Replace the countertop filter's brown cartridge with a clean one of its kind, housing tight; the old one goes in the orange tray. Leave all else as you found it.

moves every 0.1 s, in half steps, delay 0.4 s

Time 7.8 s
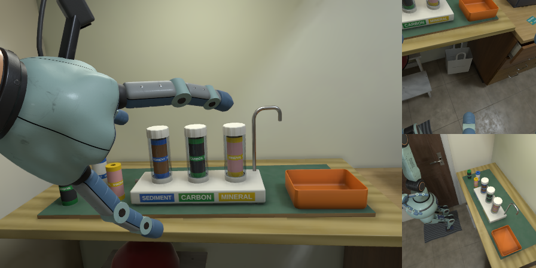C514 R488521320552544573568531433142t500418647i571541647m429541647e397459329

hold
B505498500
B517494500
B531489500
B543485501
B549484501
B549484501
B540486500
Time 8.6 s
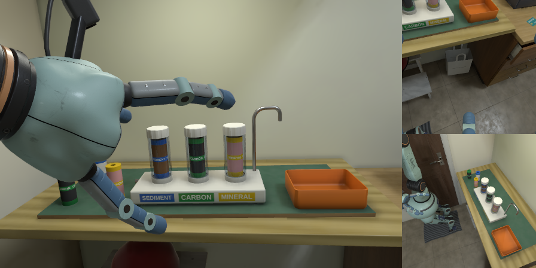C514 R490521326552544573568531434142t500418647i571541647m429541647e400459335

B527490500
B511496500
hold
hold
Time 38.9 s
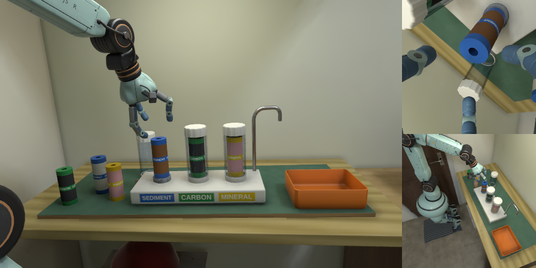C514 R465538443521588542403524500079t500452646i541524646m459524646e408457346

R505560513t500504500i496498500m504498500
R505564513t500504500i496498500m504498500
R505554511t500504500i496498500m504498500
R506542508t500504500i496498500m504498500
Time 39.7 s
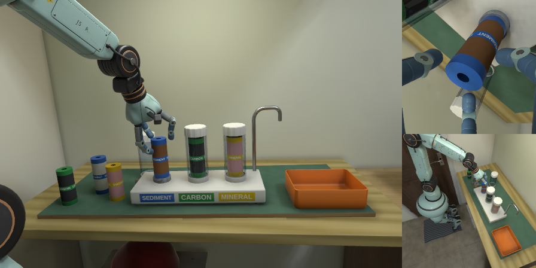C514 R466554447521588542403523500063t500461646i535520647m465520647e413458355

Rt500504500i496497500m504498500
Rt500504500i496498500m504498500
Rt500504500i496498500m504498500
Rt500504500i499500500m504498500
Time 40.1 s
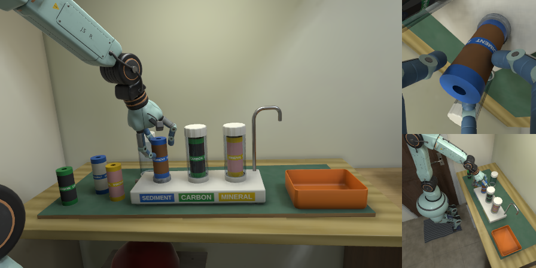C514 R467555447521588542403524500052t500466646i530517647m470517647e413458356

Rt500502500i496497499m504498499
Rt500508497i488493495m512494495
Rt500513495i481489492m518490492
Rt500514494i480489491m519489491
Rt500513495
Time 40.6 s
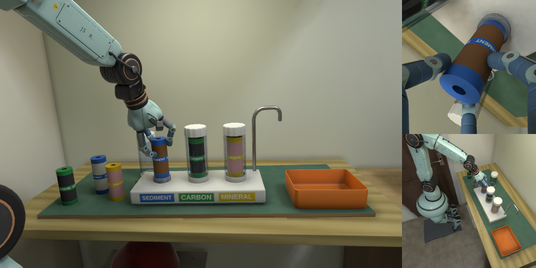C514 R467555447521588542403524500045t500470647i527516647m473515647e413458356

hold
R501496502500500500500
R501472502
R500444500
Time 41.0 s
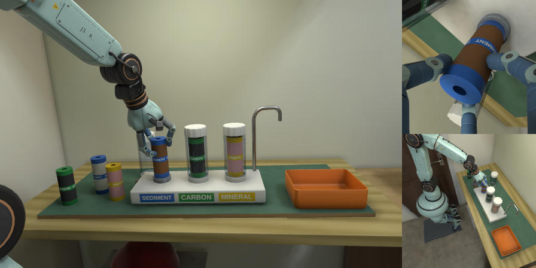C514 R467556447521588542403523500041t500471646i526515646m475514646e414458356

R500416500500500500500
R502400499
R508392494500502500500
R516394487498506501500
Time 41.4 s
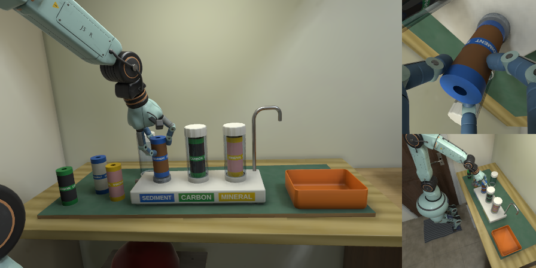C514 R467552447521589541403523500041t500471646i526515646m475514646e412458354

R529404477498510501500
R543418467498512501500
R555438456499516503500
R567458447499520503500
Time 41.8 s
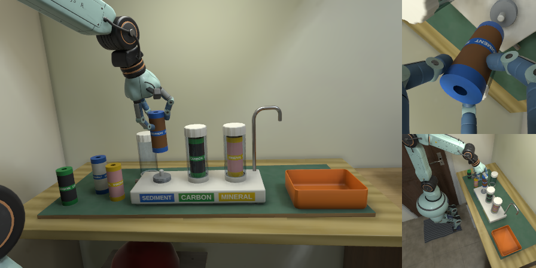C514 R468527446522589541403523502041t500471646i526515646m476514646e409457348

R576480438498524501500m517491493
R581500434497526499500
R586514436497526499500
R589524444497524499500
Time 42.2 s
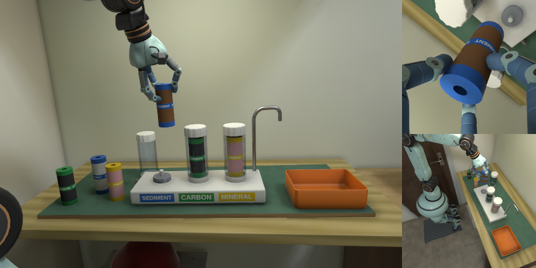C514 R478514438524589538403521511041t500471646i526515646m476514646e407457348

R595532457497522499500
R597538469499520498500
R598542481499518498500
R599544489499516498500
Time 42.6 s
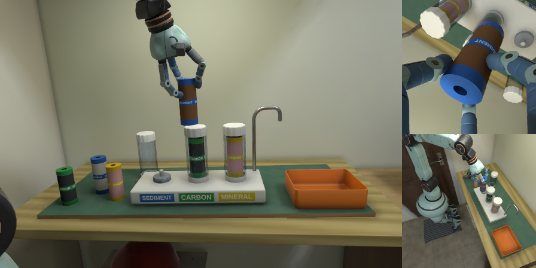C514 R498515423530590531407521530041t500471646i526515646m476514646e409458352

R600546500499514498500
R598548507501512497500
R598548512501510497500
R597548516501508497500
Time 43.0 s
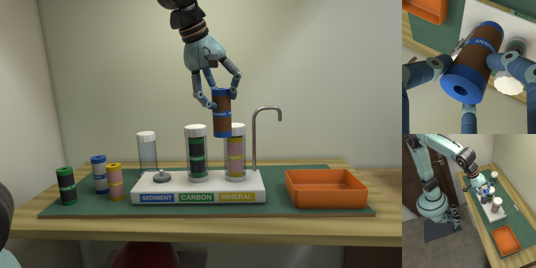C514 R520523417534590526412521542041t500471646i526515646m476514646e422459359

R595550521501508497500
R595550526501506497500
R594548528501506497500
R593550531
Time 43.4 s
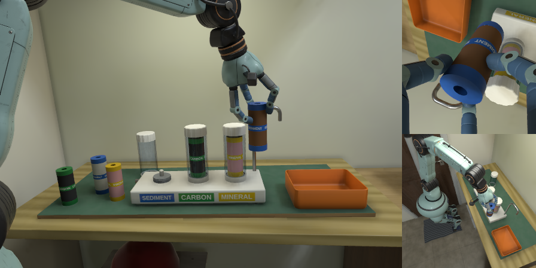C514 R538532419536590524415522548041t500472646i526515646m476514646e440465367

R584548530501504497500
R574542528
R555530523501502497500
R539520516
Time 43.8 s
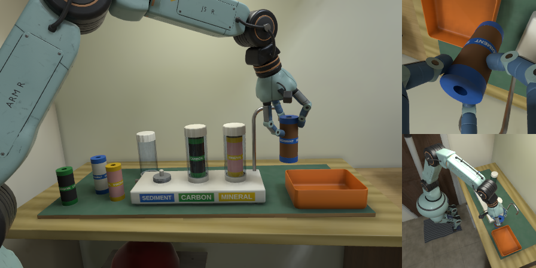C514 R559543424538590523417522552041t500472646i526515646m476514646e459477375

R519510509
R506504504
hold
hold
